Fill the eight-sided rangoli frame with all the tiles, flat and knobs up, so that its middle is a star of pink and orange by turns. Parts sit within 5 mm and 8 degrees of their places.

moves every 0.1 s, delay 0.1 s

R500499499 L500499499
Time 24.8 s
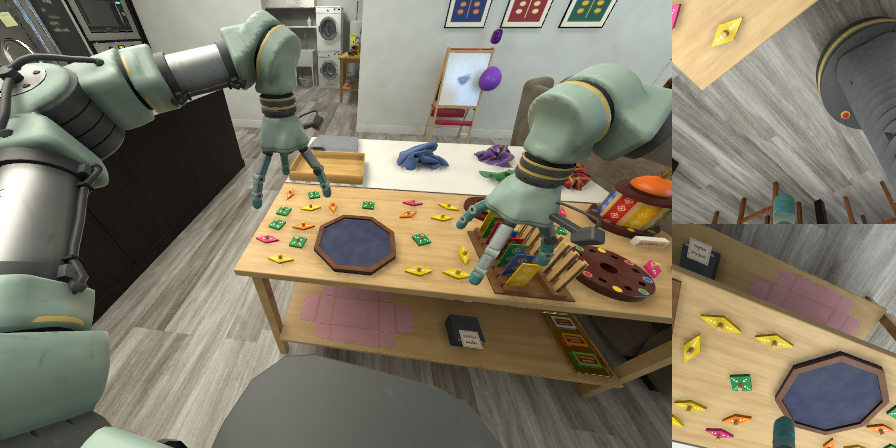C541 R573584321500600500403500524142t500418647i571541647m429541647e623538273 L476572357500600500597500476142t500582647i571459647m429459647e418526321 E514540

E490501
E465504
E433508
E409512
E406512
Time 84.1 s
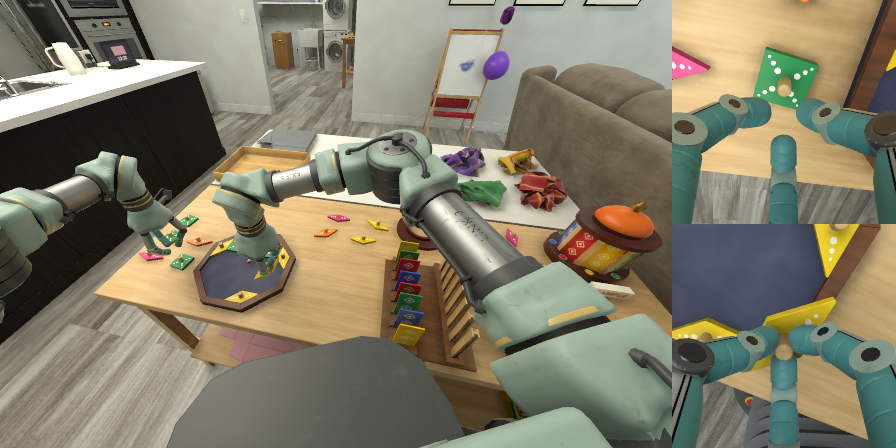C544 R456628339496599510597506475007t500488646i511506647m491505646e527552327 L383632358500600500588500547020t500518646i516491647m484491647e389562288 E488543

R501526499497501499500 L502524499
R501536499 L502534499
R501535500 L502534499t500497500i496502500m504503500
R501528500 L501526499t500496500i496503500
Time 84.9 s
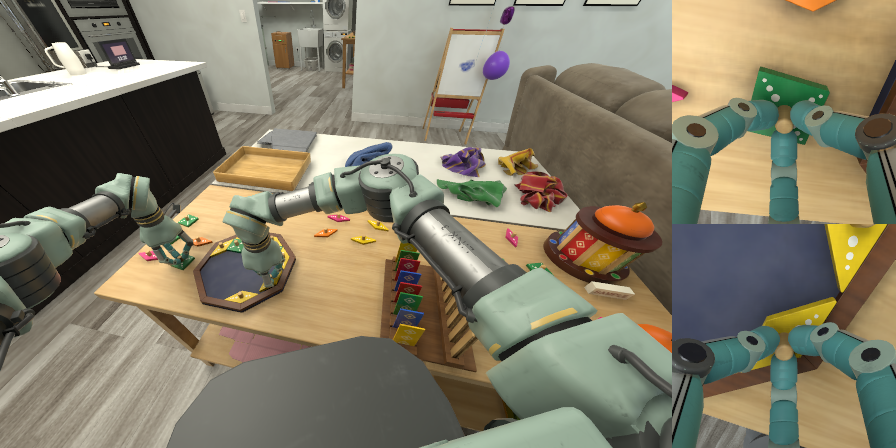C544 R457642339498600508596504474008t500488646i511506647m490506647e525562327 L383645358500600500588500547009t500513647i511494647m489494647e391570289 E488543

Rt500499500i501500500m500500499 Lt500497497i495503496m505503496
Rt500498500i502501500m498501500 Lt500494496i491505494m509505494
Rt500497500i502501500m498501500 L501498498m508505496
R502493499i502501500m498501500 L501492498i492504496m507504496
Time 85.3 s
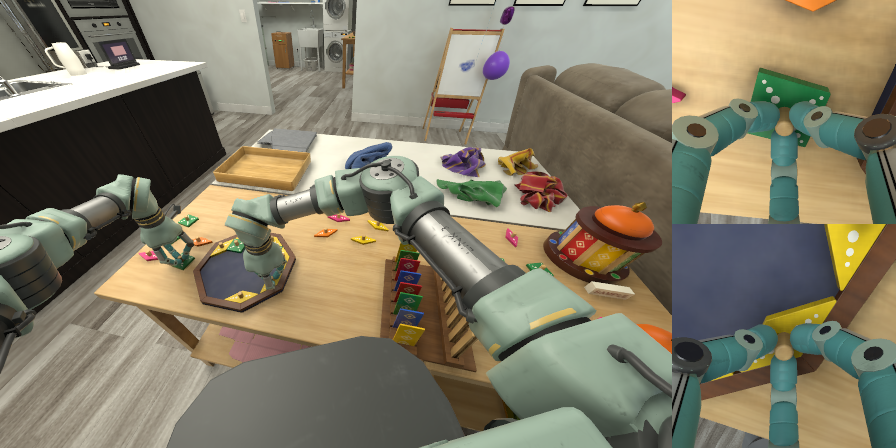C544 R457643338498600508596504474011t500486646i512507647m489506647e526563327 L383646358500600500588500547007t500513646i510494646m491495646e391570289 E488543

R502486499t500497500i503502500m496502500 L501485498
R501473499m496502500 L502472498
R505464499m497502500 L503463498i493505496
R524463500500499500500t500499500 L510463495500499500500
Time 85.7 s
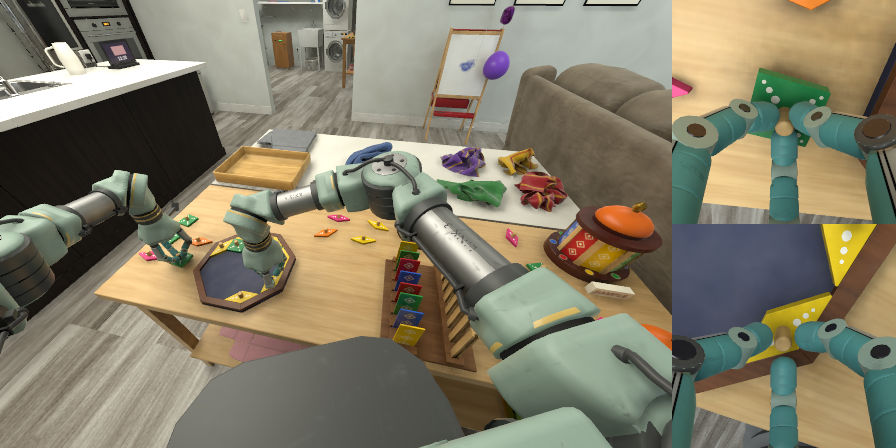C544 R457641338497600508596504474018t500483646i515508647m486508647e526561327 L383643358500600500588500547007t500513646i510494646m491495646e391568289 E488543

R547467502500498499500 L518469492
R567473503500497498500 L527479490500498500500
R577477504500496498500 L531486488500498500500
R579478504500496498500 L533491488500498500500
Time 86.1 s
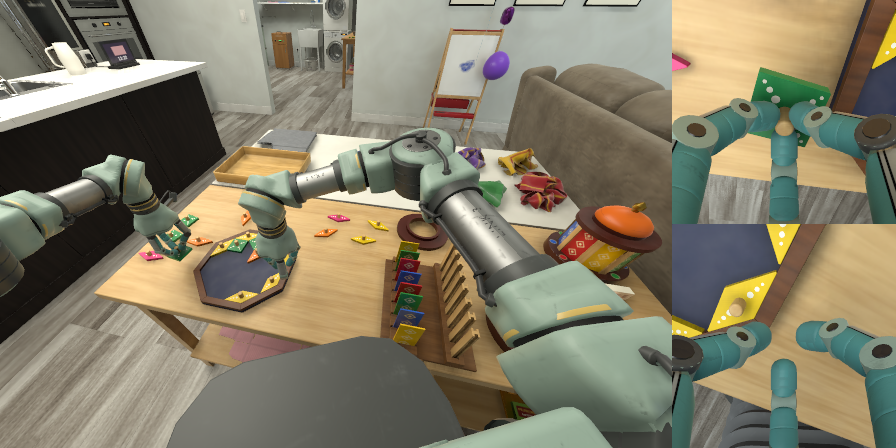C544 R470630339498600508597504476020t500482646i515509647m484509647e537552330 L388633357500600501588500548007t500513646i511494646m491495646e387562287 E488543

R579479504500496498500 L533494487500498500500
R579478504500496498500 L533495487499498500500
R579479503500496497500 L534495487500498499500
R579478504500496497500 L535494488500498499500
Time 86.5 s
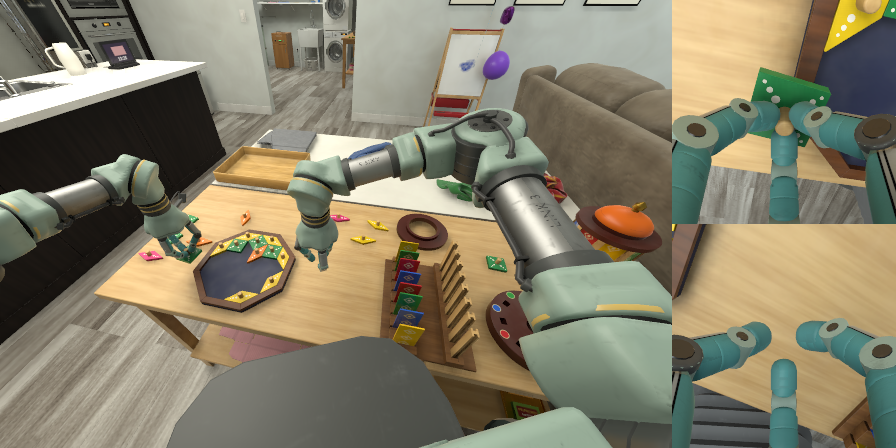C544 R494623341500600508598502480020t500482646i516509647m484509647e559545331 L397631353500600500587500550007t500513646i511494646m491495646e385560284 E488543

R579479503500496497500 L534494488500498500500
R579479504 L534494488500498500500
R579479503500497498500 L534495487500498500500e503502504
R579479504500497498500 L534495487500498500500e503504503
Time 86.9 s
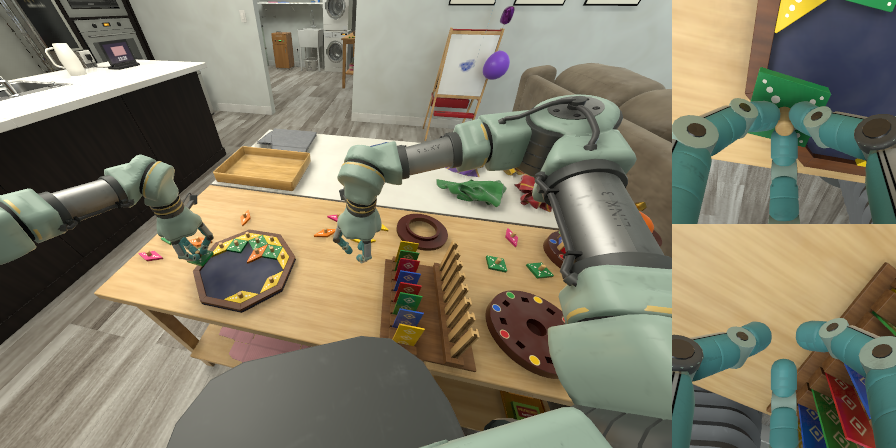C544 R515618342502600509599500484020t500482646i516509647m484509647e581540326 L406630350500600500586500551007t500513646i511494646m491495646e384559284 E488543

R579480504501496497500 L533495487500498500500
R579482504501496497500 L533495488500498500500
R579484504501496497500 L533496488500498500500
R580486503500496497500 L533497488500498500500
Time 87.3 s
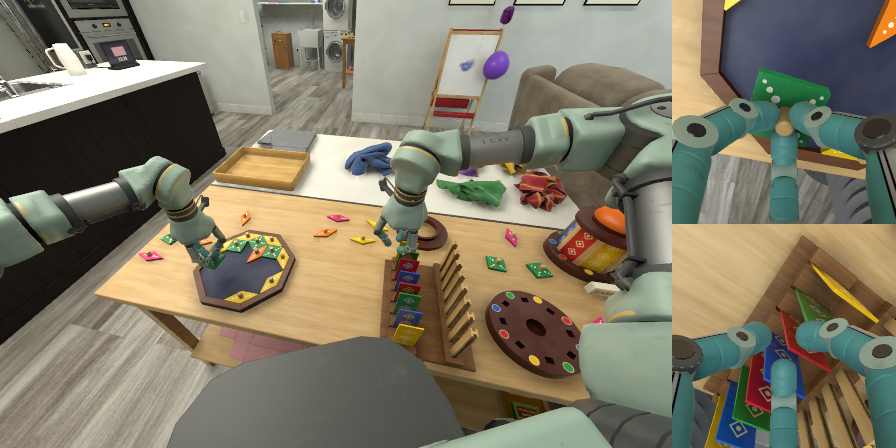C544 R539612343503600509599498487020t500482646i516509647m484509647e601536315 L416629347500600500585500553007t500513646i511494646m491495646e384560284 E488543

R580486503500496497500 L533497488500498500500
R580488503500496497500 L533497488500498499500
R579491504500496497500 L533497487500498499500
R579497504500496497500 L533498487500498499500
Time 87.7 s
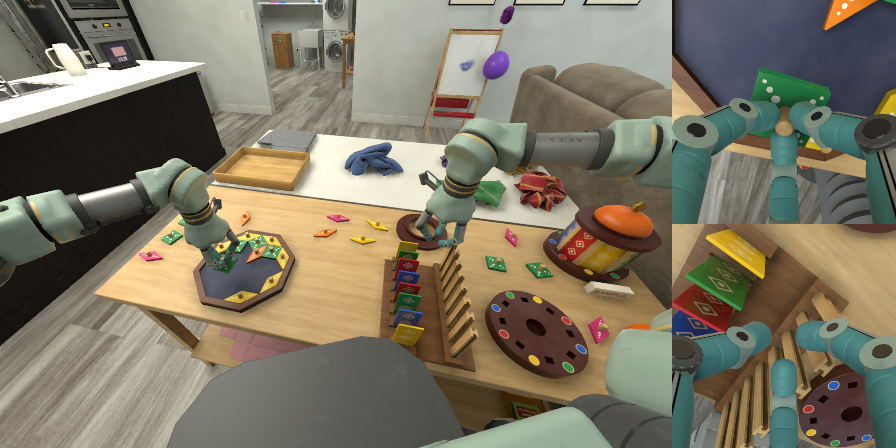C544 R563608345505599510600496492020t500482646i516509647m484509647e618537301 L426629343500600501584500555007t500513646i511494646m491495646e386560286 E488543

R579503504500496497500e535526461 L533498487500498500500
R578511503500496497500e531533464 L533499487499498500500
R577518503500496497500e526532467 L532499488
R576523503500496497500e521529470 L528499489500498500500
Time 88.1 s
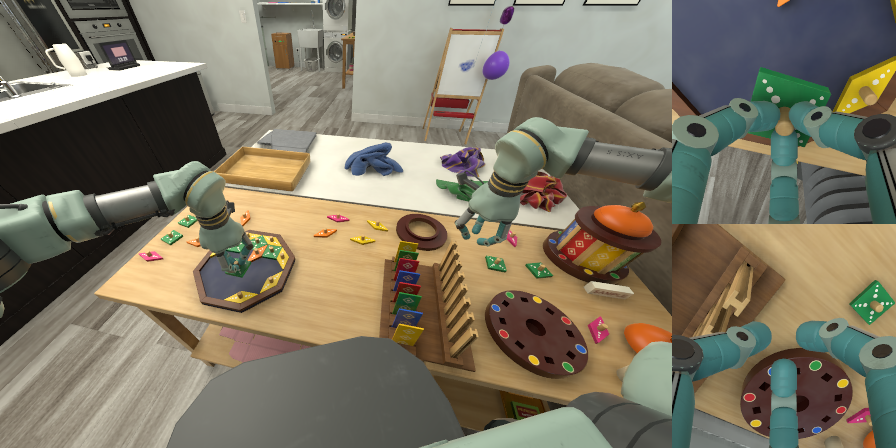C544 R590610347507599510600493496020t500482646i516509647m484509647e630544288 L437628339500600500582500557007t500513646i511494646m491495646e388560288 E488543

R576525504501496497500e517525473 L522499491
R575526503501496497500
R575526503501497497500
R576526503501497497500 L502499498
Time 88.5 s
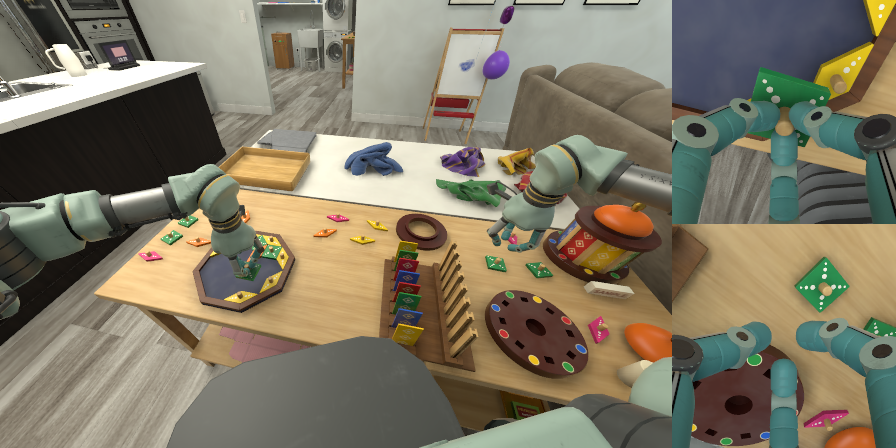C544 R610617348509599510600491500020t500482646i516509647m484509647e636553278 L444628337500600500581500558007t500513646i511494646m491495646e391561291 E488543

R576526503500497497500
R576526503500496497500
R574525503500496497500
R566521503501496497500
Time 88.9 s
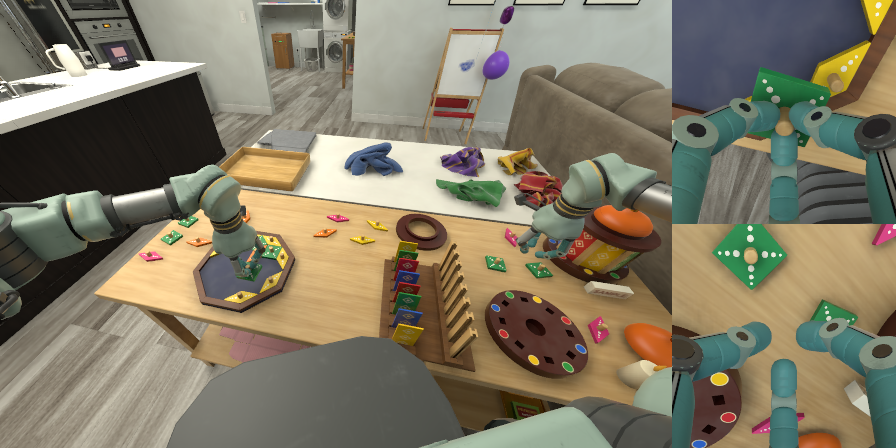C544 R634625349511599511599489503020t500482646i516509647m484509647e638557274 L444628337500600500581500558007t500513646i511494646m491495646e391561291 E488543

R555517502
R536510501 Lt500494497i493504497m506503497
hold
hold
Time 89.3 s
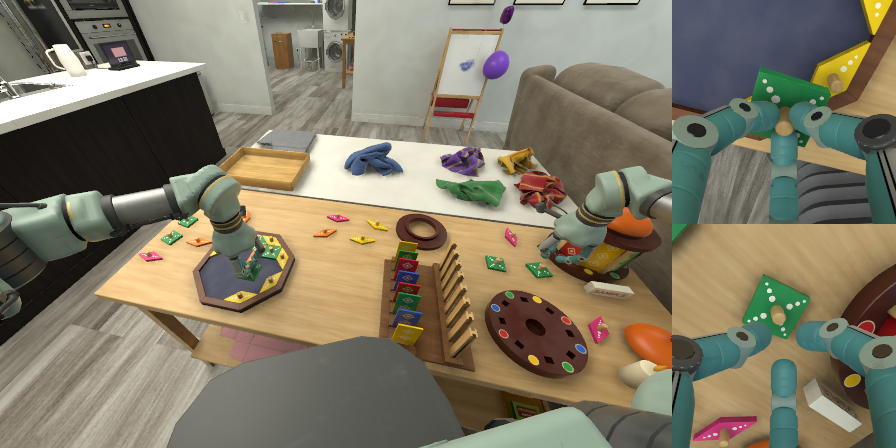C544 R652632350512599511599487507020t500482646i516509647m484509647e638559275 L444628337500600500581500558007t500513646i511494646m491495646e391561291 E488543

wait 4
L499498499
R497498498 L498499499
hold
L498499499
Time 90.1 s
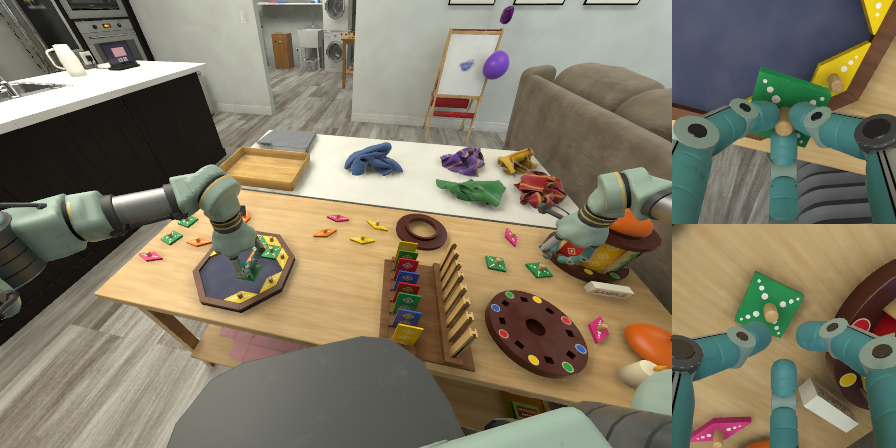C544 R654632351513598512599486507020t500482646i516509647m484509647e638559275 L444628337500600500581500558007t500512646i511494647m491494646e391561291 E488543

hold
hold
R499511499 L500512499500499502500
R500523499 L500525498500499503500
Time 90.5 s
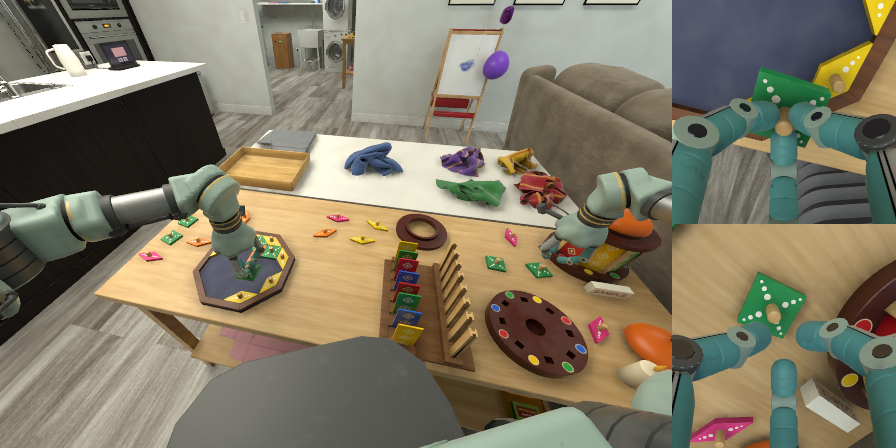C544 R653632350513598512599486507020t500482646i516509647m484509647e638559275 L444628337500600500581500558007t500512646i511494647m491494646e391561291 E488543

R500533499 L500535498
R500533499t500503500i496498500m504498500 L500534499
R499526498t500504500i495498500m505497500 L500528499
R499517498t500504500i495497500 L500521498
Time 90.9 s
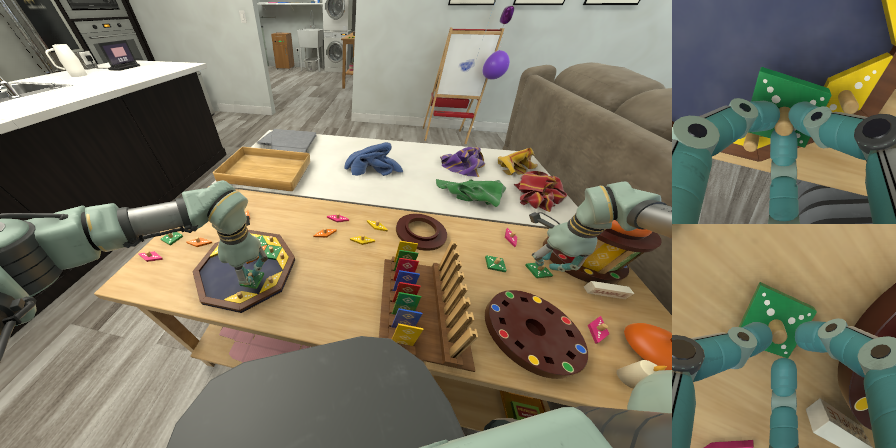C544 R654642351513598511599486507017t500484646i514508647m486508647e637560277 L444638337497600500581502559007t500512646i511494647m491494646e392566292 E488543

R499510498t500504501i495497500m505497500 L501513496
Rt500504501i495497500m505497500 L502508494500500500500t500495498i495504497m504503498
Rt500501500i498499499m501499499 L502504495t500498499i498501499m501501499
Rt500504497i494497496m505497496 L502502497t500501500i501500500m499500500
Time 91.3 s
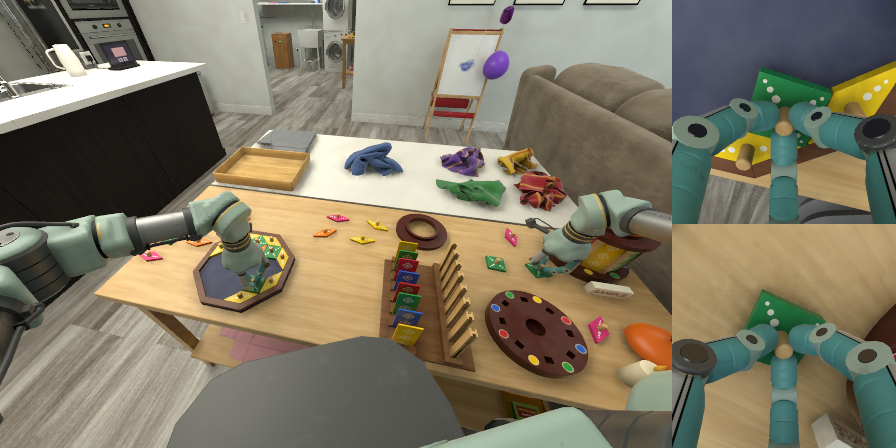C544 R654646351513598512599486507009t500487648i511506648m489506648e636561278 L444643336497600500581502559008t500512646i511494647m490494646e393569292 E488543

Rt500506496i491495494m508495494 L501501498t500502500i502499500m498499500
L500499499t500503500i502499500m498499500
Rm508495496 L499494499
L499486499t500503500i502498500m497498500
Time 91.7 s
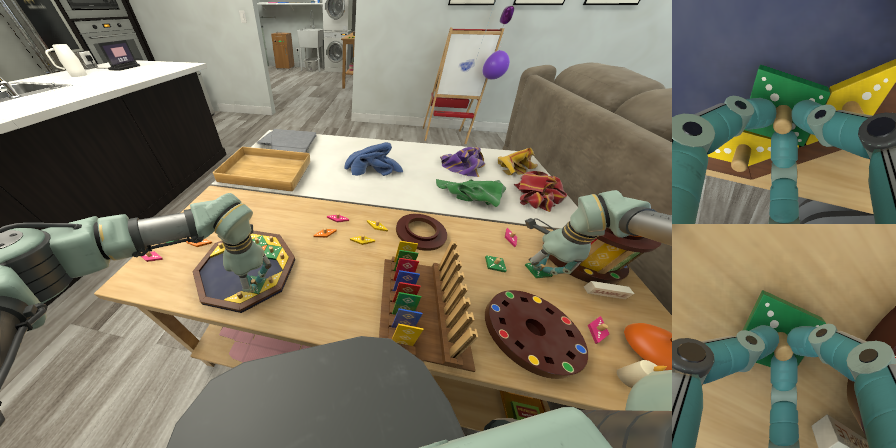C544 R654646350513598512599486507007t500487646i509506647m490506646e636561278 L445643336497600500581502559012t500515646i513493647m489494647e393570292 E488543

R499492499 L499474499t500501500
R499485499 L500465500500499500500t500501500i502498500m497498500
R499473499 L504468503500496500500t500501500
R496462498 L508476508500493500500m498499500
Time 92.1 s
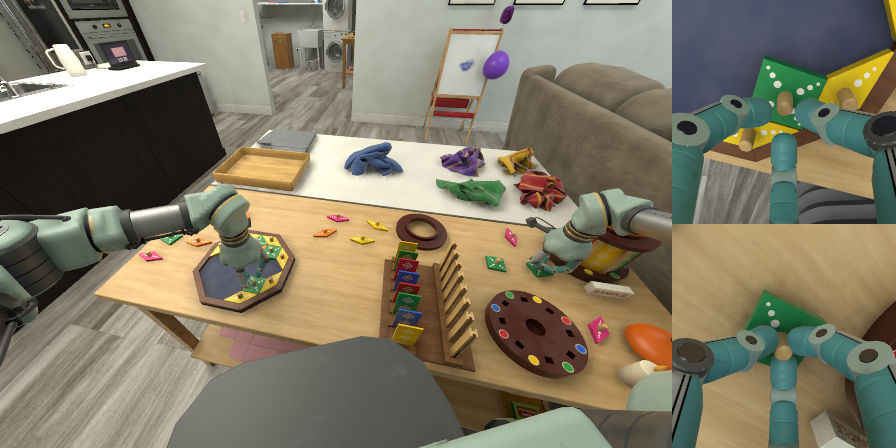C544 R654645350513598512599486507007t500487646i509506647m490506646e636561278 L445638336497600500581502559018t500517646i515491647m486492646e393566292 E488543

R478457496500497500500 L512487512500490500500
R458458493499495500500 L513493515500488499500
R440461490499493500500 L513497516500488499500
R432462489499493500500i493495496 L513498516500488499500
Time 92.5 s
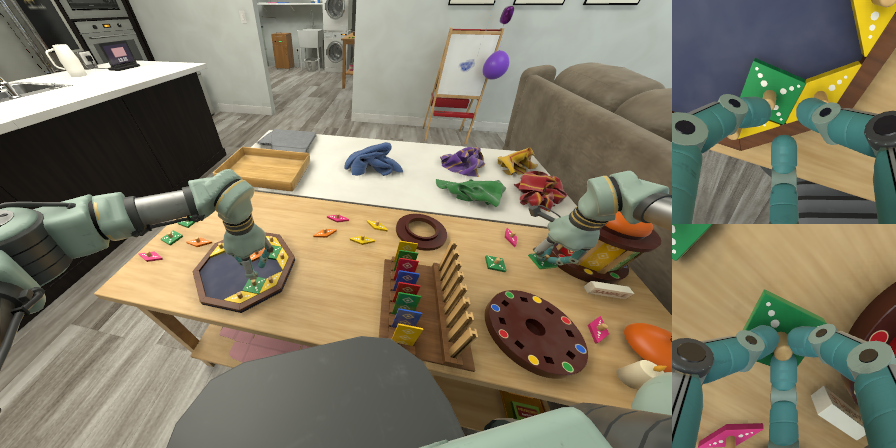C544 R649634350512599512599487509007t500487646i509506647m490506646e638559274 L448632339497600500575502566020t500518646i516491647m484491646e396563294 E488543

R429463488499492500500 L513498516501488499500
R428463488499492500500 L514497515501488500500
R428464488499492501500 L514497515501487500500
R428464487499492501500 L514497515501488500500
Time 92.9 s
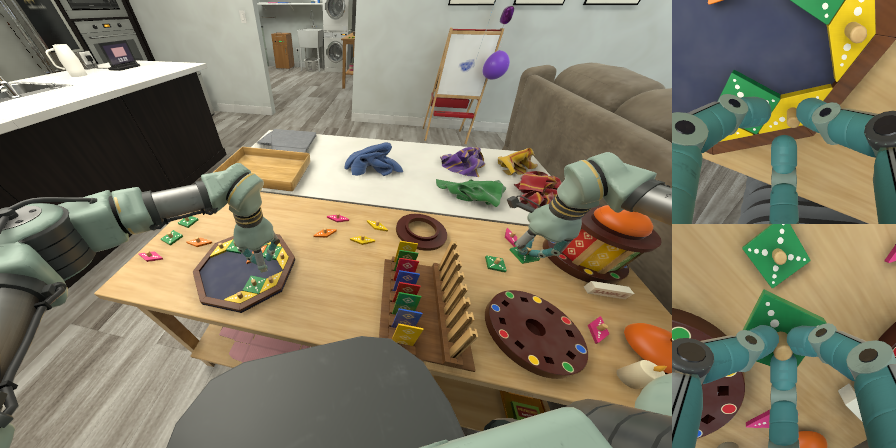C544 R625622347512599512597486518007t500487646i510505647m490505646e639559271 L452632345498600500565502576020t500518646i516491647m484491646e401564297 E488543

R428464487499492501500 L513498516501488499500
R428464487499492501500e487480526 L513498516501488499500
R427464488499492501500e486476528 L513498516500488499500
R427466488499492501500 L514498515500488499500
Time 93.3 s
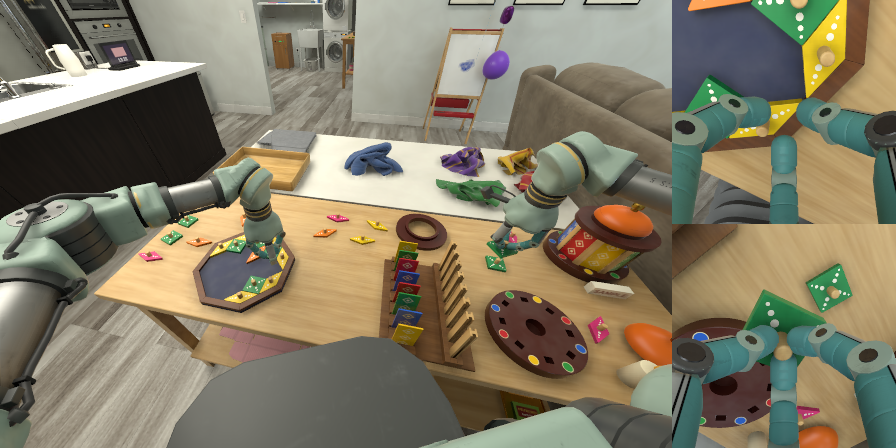C544 R606613344510599512596487525007t500487646i510505647m490505646e637555276 L456632349498600500556501583020t500518646i516491647m484491646e407565300 E488543

R426473487499492501500 L514499515500488499500
R424482487499491501500 L514500515501487500500
R422492487499491501500 L513500515501487500500
R421499487499491501500 L513500515501488500500
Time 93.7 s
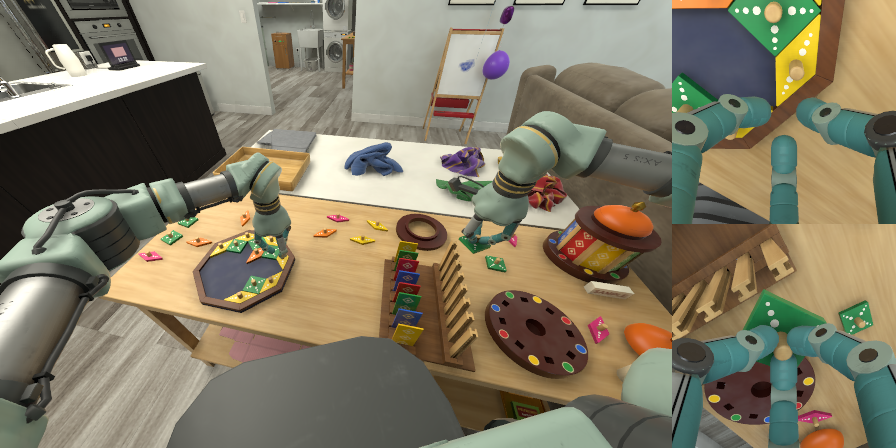C544 R581604340508599512593488534007t500487646i510505647m490505646e631547286 L461632355499600500543501590020t500518646i516491647m484491646e413565303 E488543

R421505487500491501500 L513500515500488499500
R421509486500491501500 L513500515500489499500
R421512486500491501500 L512500513500489499500
R424513486499491501500e444495549 L510500510501492500500
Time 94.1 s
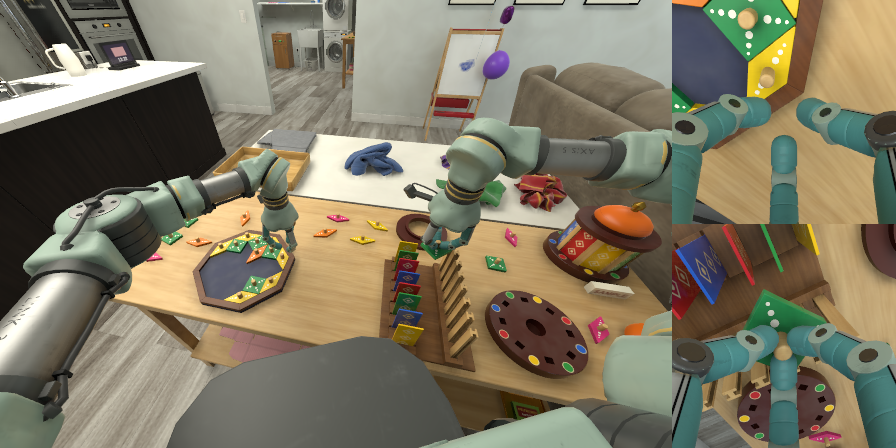C544 R560605337507599513590488542007t500487646i510505647m490505646e620543300 L465632359500600499533501594020t500518646i516491647m484491646e420566305 E488543

R433512488499493501500 L506499506501495500500
R446509490500494501500 L502499503501497500500
R465505493
hold
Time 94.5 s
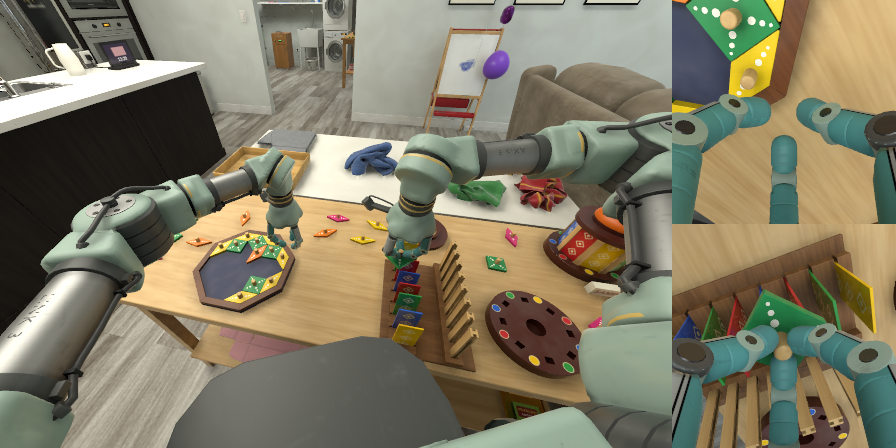C544 R537609333506599513586489550007t500487646i510505647m490505646e604541314 L468632362500600500526500597020t500518646i516491647m484491646e425567306 E488543

Rt500506497m507496497
hold
hold
hold
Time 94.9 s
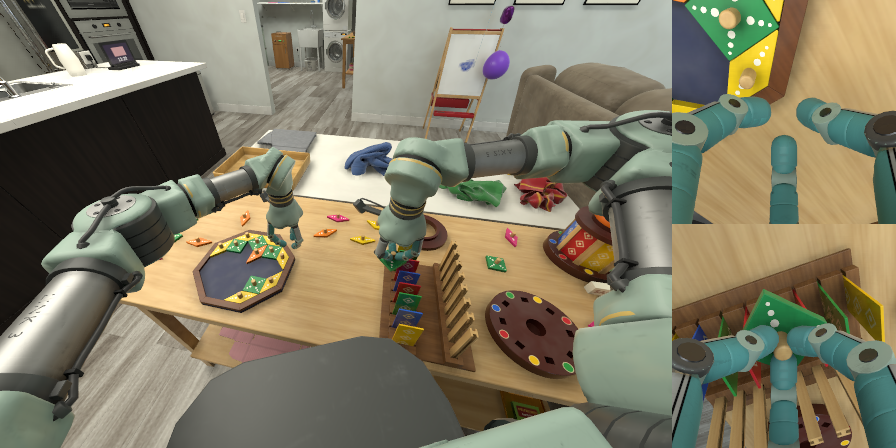C544 R535610333505599513585489551008t500487646i510505647m490506647e601542317 L468632363500600500525500597020t500518646i516491647m484491646e425567307 E488543

L499499498
hold
B501502500
B504509500
R499499499 B508520500
B513532500
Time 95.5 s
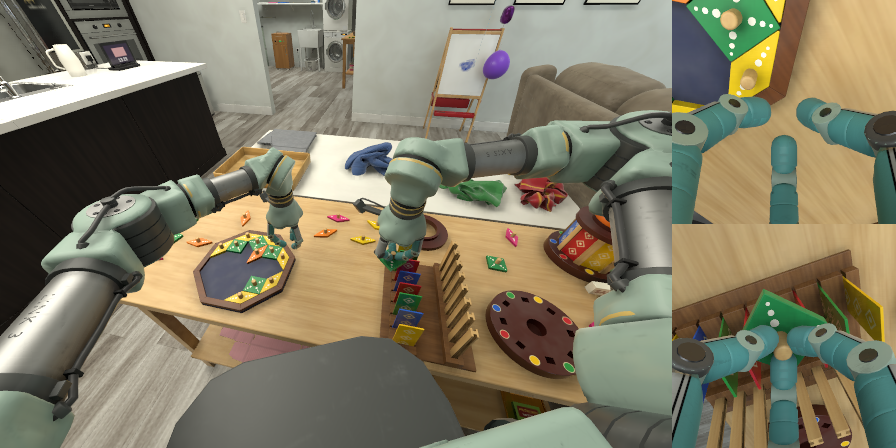C544 R534610333504599513585489551007t500487646i510505647m490506647e599542317 L467632363500600500525500597020t500518646i516491647m484491646e423567307 E488543

B518542500
Ri494495497m507495496 B522550500
B524557500
B526562500
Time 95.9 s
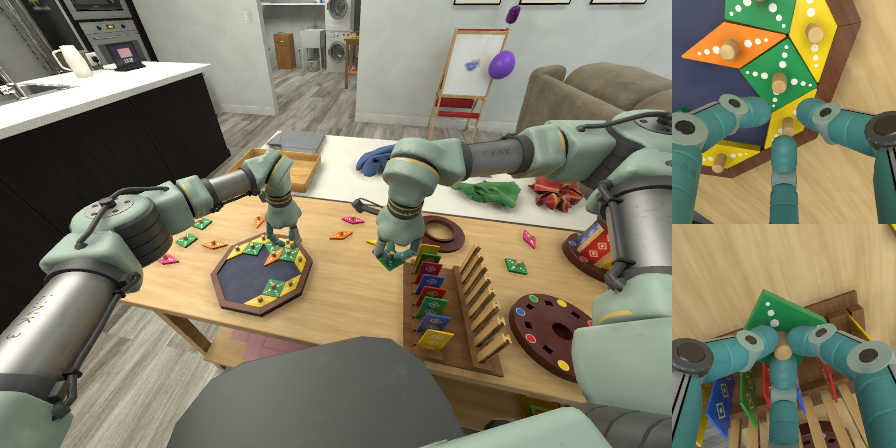C544 R534610333505599513585489551008t500487646i510505647m490505647e599542317 L467632363500600500525500597020t500518646i516491647m484491646e423567307 E488543

B527566500
B528567500
B528567500
B527564500
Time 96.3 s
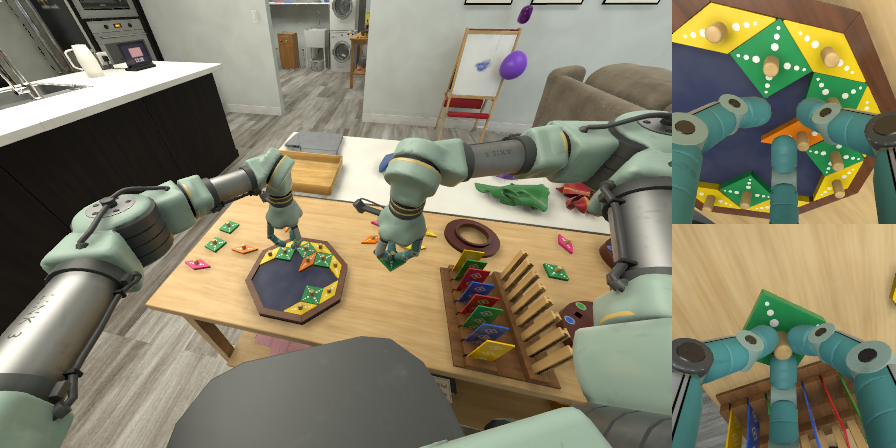C544 R534610333505599513585489551008t500487646i510505647m490505647e600542317 L467632362500600500525500597020t500518646i516491647m484491646e424567306 E488543

B525559500
B522553500
B519545500
B515536500
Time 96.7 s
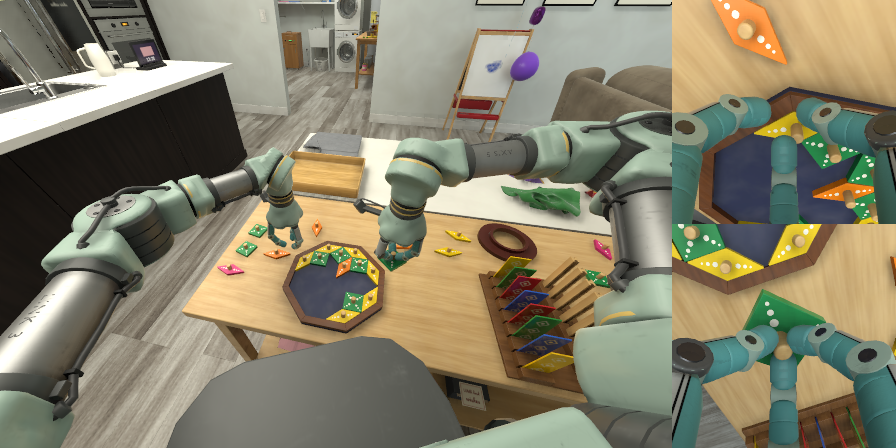C544 R535610332505599513585489551008t500487646i510505647m490505647e602542316 L468632362500600500525500597020t500518646i516491647m484491646e426567306 E488543

B511525501
B506514501
hold
hold
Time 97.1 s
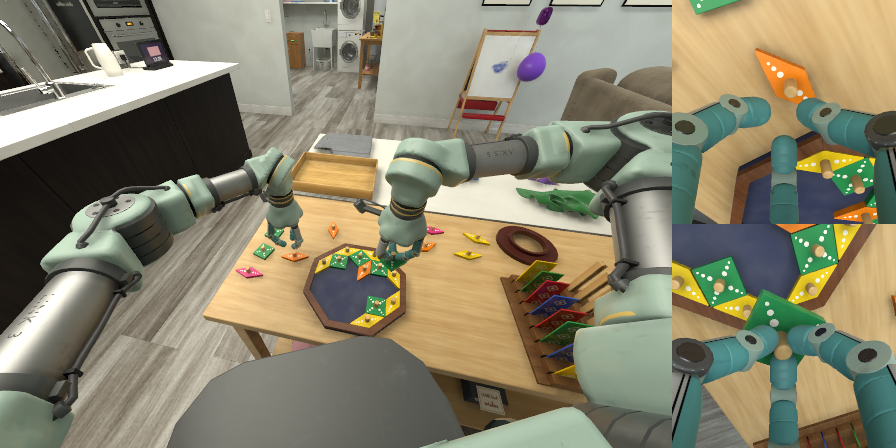C544 R535610332505599513585489551008t500487646i510505647m490505647e602542316 L468632362500600500525500597020t500518646i516491647m484491646e425567306 E488543

hold
hold
hold
hold
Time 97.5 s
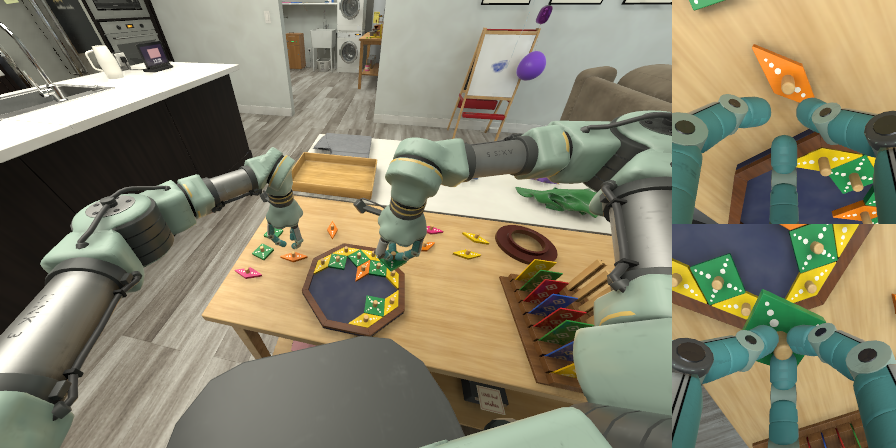C544 R534610333505599513585489551008t500487646i510505647m490505647e600542317 L467632362500600500525500597020t500518646i516491647m484491646e424567307 E488543

hold
hold
hold
R500508499
